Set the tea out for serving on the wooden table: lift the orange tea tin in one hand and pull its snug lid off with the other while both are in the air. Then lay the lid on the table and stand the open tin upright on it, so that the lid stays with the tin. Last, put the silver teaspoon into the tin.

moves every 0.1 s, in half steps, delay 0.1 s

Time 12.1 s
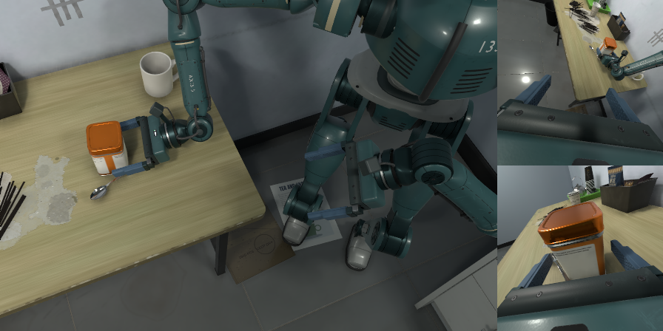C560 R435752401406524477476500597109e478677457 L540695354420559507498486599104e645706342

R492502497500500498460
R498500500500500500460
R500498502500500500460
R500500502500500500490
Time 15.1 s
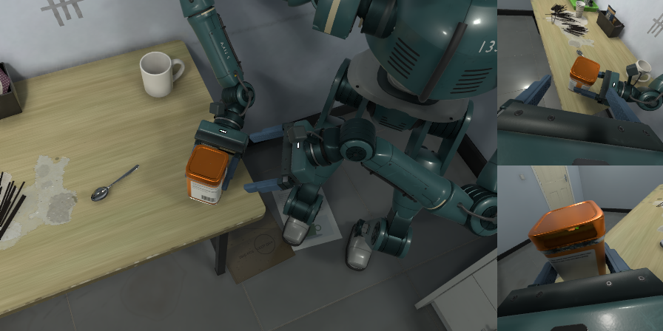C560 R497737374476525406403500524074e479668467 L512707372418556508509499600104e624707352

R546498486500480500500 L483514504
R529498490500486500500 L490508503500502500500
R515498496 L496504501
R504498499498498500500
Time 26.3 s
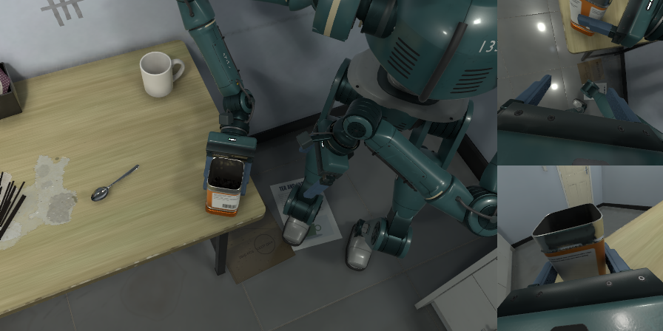C560 R503747376488524404401500512073e479675464 L546733383468595499496500600103e627708351

R500510502
R500510502
R500498500
R500498500
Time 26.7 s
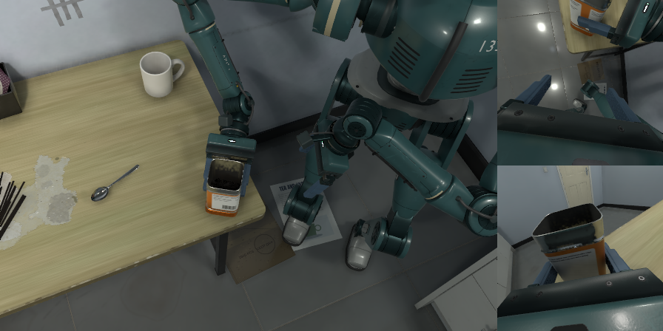C560 R503748376488523404401500512073e479675464 L546733383468595499496500600103e627708351

hold
hold
hold
hold
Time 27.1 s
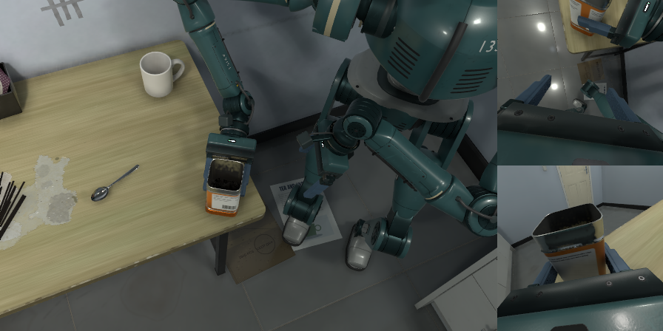C560 R503748376488524404401500512073e479675464 L546733383468595499496500600103e627708351

R500500500500500500531
hold
hold
hold
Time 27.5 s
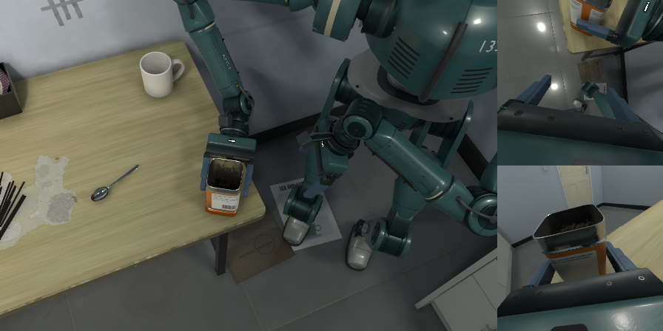C560 R503748376488524404401500512095e479675464 L546733383468595499496500600103e627708351

hold
hold
hold
R503498510
R503496527
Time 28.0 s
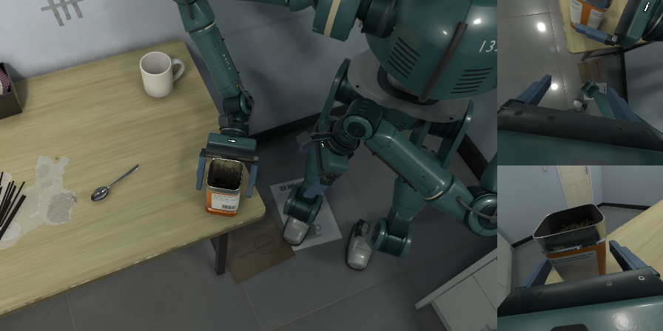C560 R504748376488524404401500512104e479675464 L546733383468595499496500600103e627708351

R506490549
R508482567
R508472569
R507466561
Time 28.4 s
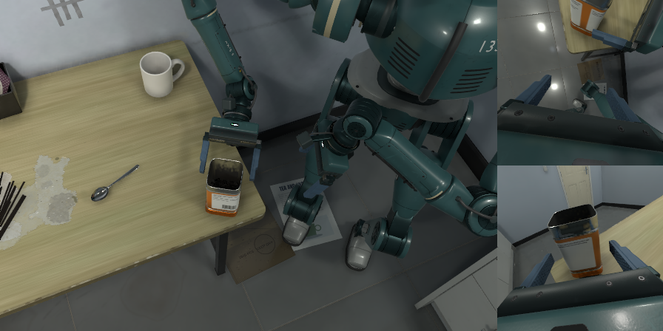C560 R505745388488524404401500512104e479670468 L546733383468595499496500600103e627708351

R506474537
hold
R500498500
hold
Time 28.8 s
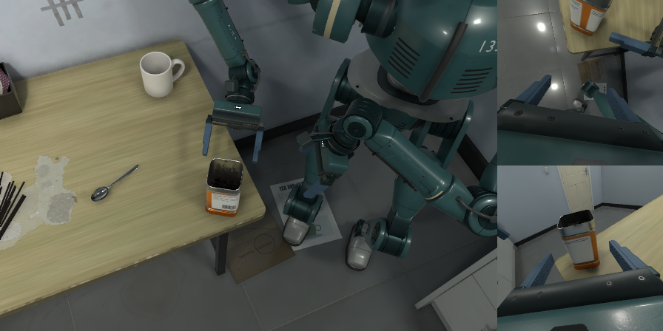C560 R506741394488524404401500512104e480663471 L546733383468595499496500600103e627708351

hold
R494496503502498500500
R485492506504498500500
R473488509508496499500
R458488511514494498500
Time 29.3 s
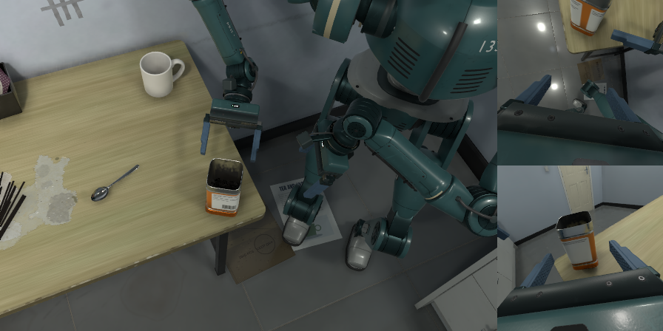C560 R504739395489526404401500511104e481658473 L546733383468595499496500600103e627708351

R444488511520492498500
R437490508527492497460
R433494506532494498460
R431500506536496498460
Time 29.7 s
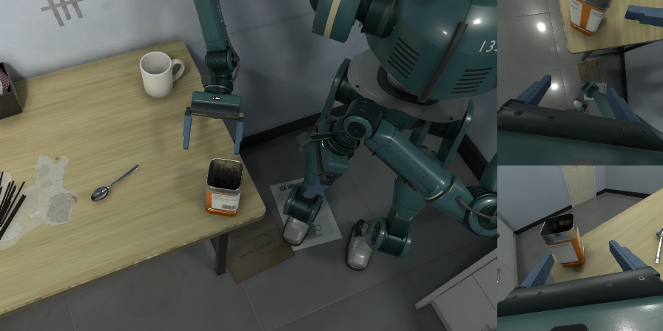C560 R491737397495542409400500505100e484644478 L546733383468595499496500600103e627708351

R431504502536498498460
R429508501536502498460
R432510500536506498460
R436510498534510498467
